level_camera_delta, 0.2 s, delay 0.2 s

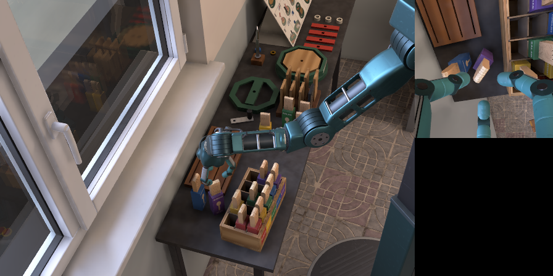R -95 1320 1065, -3 100 7, 46 7 -88, 45, tips 0 -31 152, 26 15 152, -27 15 152. Base. Camera 1527, -7 73 68, 100 9 0

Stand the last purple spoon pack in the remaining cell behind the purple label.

R496524501501505502501t500500500i500499499m500500500 B500500500
